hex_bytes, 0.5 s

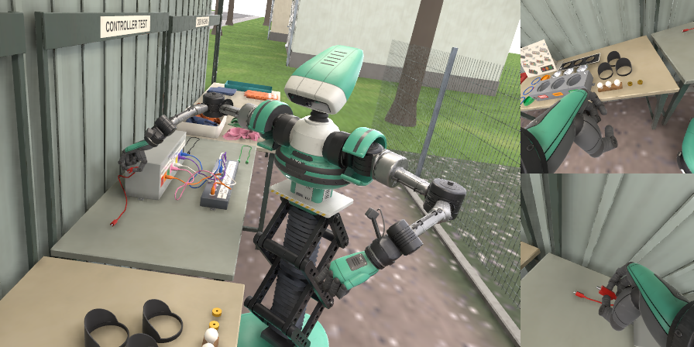R -401 624 1442, -3 98 -21, -99 1 16, 2, tips 18 35 106, 18 58 107, 7 45 62, -11 43 56, -22 42 51. L 259 605 842, -9 95 29, 95 -1 32, 12, tips 17 -28 106, 17 -66 108, 7 -44 74, -9 -40 66, -21 -39 60. Base. Camera 1646, 5 36 93, 99 -13 0

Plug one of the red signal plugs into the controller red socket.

3D04C76EE73381DE8BFFF800800800800800800800800800800800800800800800800800800800800800DFD800800800800800800800800800800800800800800800800800800
